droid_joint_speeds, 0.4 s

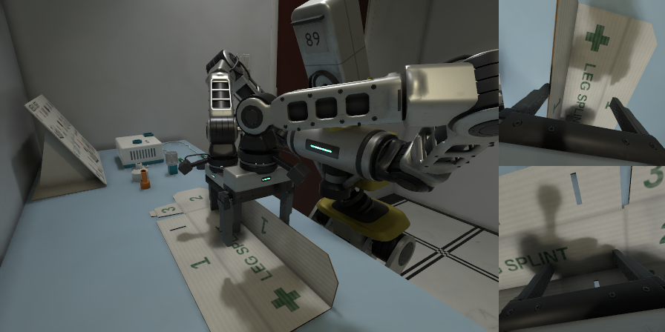R joints 136 9 -130 101 -45 61 -114, 396 -32 15, 1 0 -100, -5 -100 0, 109. L joints 133 33 -120 102 -56 80 -37, 416 137 73, 1 -1 -100, 100 -6 1, 110. Torso joints 242. Base. Camera 664 487 344, -52 -79 -33, -83 55 0

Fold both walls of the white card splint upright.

[0.00, 0.00, 0.00, 0.00, 0.00, 0.00, 0.00, 0.00, -0.25, -0.32, 0.04, -0.85, 0.06, 0.26, -0.39, 0.00, 0.000, 0.000, 0.000, 0.000]
